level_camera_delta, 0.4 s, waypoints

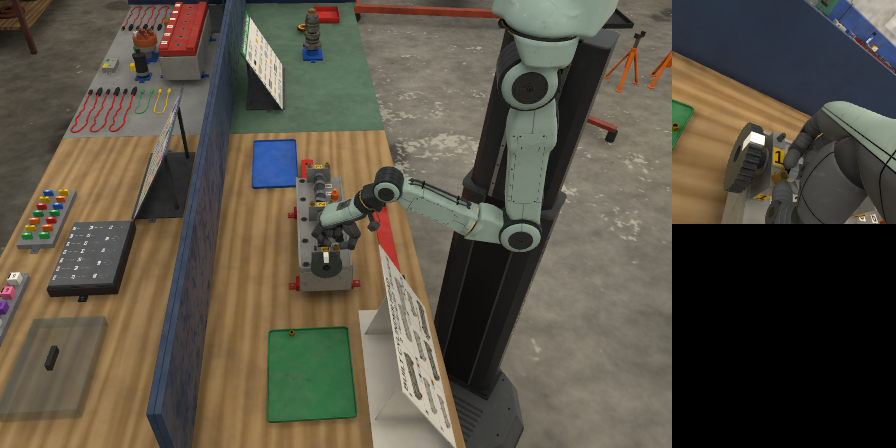R 19 1064 1079, 0 100 0, -96 0 26, 8, tips 22 37 129, 23 76 130, 8 52 89, -13 48 80. Base. Camera 1247, 1 67 74, 100 -2 0

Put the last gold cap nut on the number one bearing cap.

R500484499500501500501t500499500i500500500m500500501r500500500 B500500500
